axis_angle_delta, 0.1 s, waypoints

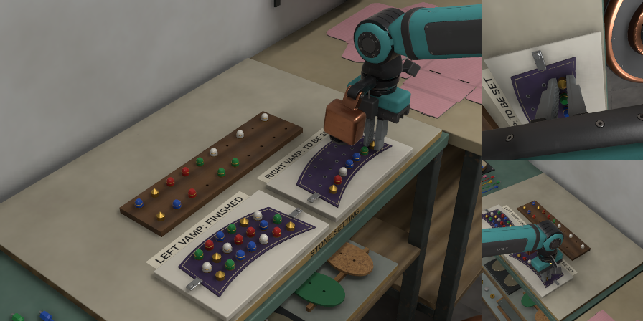R 470 107 849, 0 0 -100, -94 -33 0, 13. Camera -405 901 1648, 70 -40 -59, -51 -86 -3

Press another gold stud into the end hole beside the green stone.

position: 0.0 0.0 -0.1; rotation: -1.00 0.02 0.06 0.3; gripper: 1.8
